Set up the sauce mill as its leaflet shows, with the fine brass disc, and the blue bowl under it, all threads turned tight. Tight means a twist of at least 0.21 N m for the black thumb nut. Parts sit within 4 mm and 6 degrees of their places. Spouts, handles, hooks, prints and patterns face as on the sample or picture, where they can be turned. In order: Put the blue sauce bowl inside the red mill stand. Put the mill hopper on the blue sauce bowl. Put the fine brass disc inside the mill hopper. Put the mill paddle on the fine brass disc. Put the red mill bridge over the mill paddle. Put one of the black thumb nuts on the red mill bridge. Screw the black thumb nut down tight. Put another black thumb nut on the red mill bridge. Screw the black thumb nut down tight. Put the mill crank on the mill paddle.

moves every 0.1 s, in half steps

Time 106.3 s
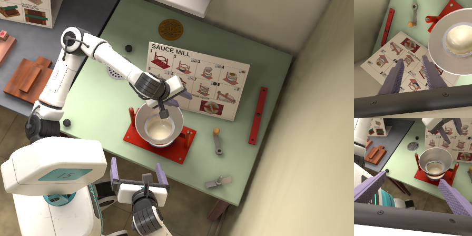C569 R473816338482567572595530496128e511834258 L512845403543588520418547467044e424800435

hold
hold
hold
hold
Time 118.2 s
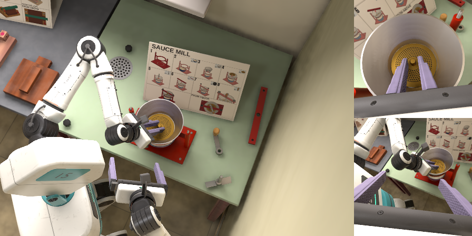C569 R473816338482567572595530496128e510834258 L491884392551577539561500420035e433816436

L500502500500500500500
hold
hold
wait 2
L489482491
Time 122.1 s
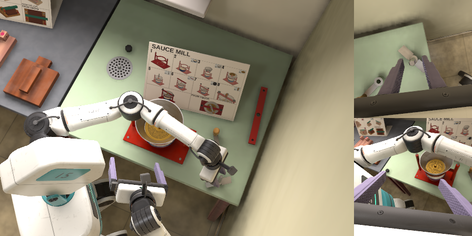C569 R473816338482567572595530496128e510834258 L549898344524596487454500411044e468833391

L505524498
L503512499
hold
hold
L500500500
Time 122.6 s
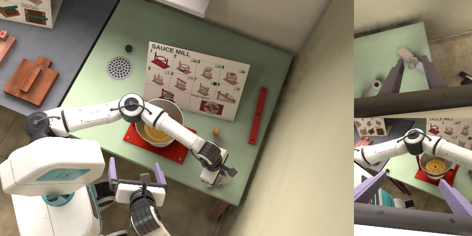C569 R473815338482567572595530496128e510834258 L549901343524596487453500411044e468834390

hold
L500500500500500500460
L500500500500500500460
L500500500500500500460
hold
L500500500500500500467
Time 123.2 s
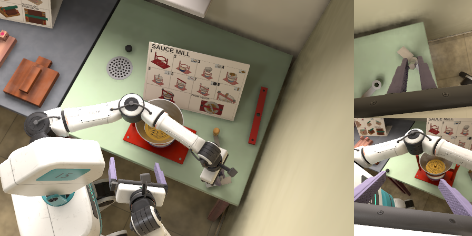C569 R473816338482567572595530496128e510834258 L549901343524596487453500411014e468834390

hold
hold
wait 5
L500478500
L499456502500498500500
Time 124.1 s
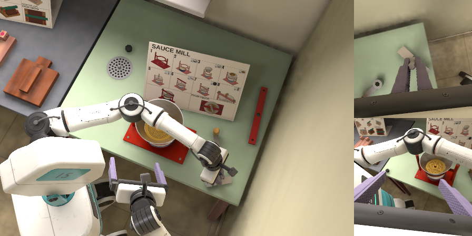C569 R473816338482567572595530496128e510834258 L549898343524596487454500411013e468834390

L496436505500490500500
L490426509500482500500
L482416516500474500500
L472410525500468500500
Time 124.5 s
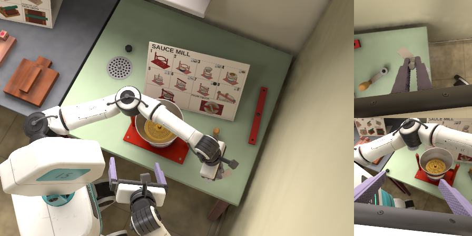C569 R473816338482567572595530496128e510834258 L547882346526596491468500405013e467825393

L463410532500464500500
L456414538500462500500
L450418542500464500500
L446422545499464502500
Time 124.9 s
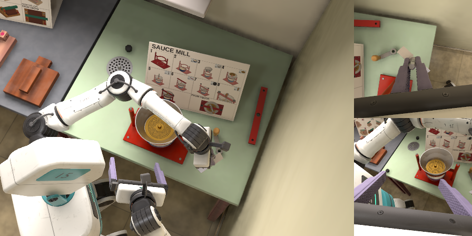C569 R473816338482567572595530496128e510834258 L537863355529596499495500400013e461813401

L444426546499464502500
L442430549499464502500
L437434552501464503500
L434438554502462501500
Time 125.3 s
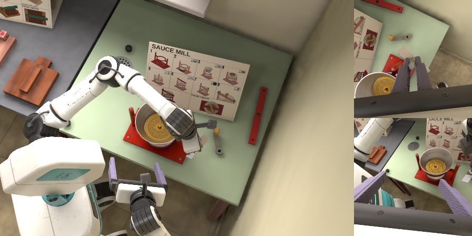C569 R473816338482567572595530496128e510834258 L524848366527596506522500403013e453804410

L430446557500462500500e451462540
L427456560499464502500
L424470561499464502500
L424484561499464502500
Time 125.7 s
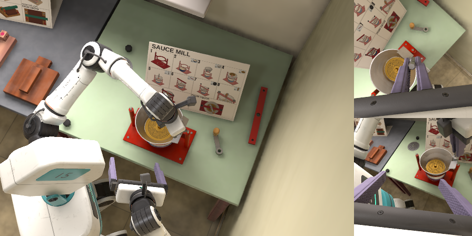C569 R473816338482567572595530496128e510834258 L508840379525596513548499412013e442798419

L427510560501464503500e437486545
L431536556501464503500e438492543
L442562545499464502500e455512540
L457580534499464502500
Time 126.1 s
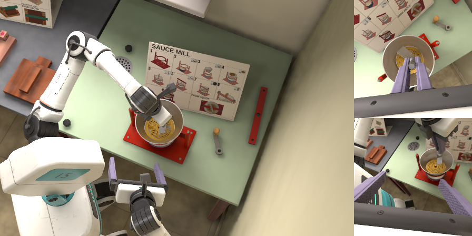C569 R473816338482567572595530496128e510834258 L494849390520596519570499429013e430798429

L474586521499466502500
L484582513500468500500
L491562505500476500500
L497540503500486500500
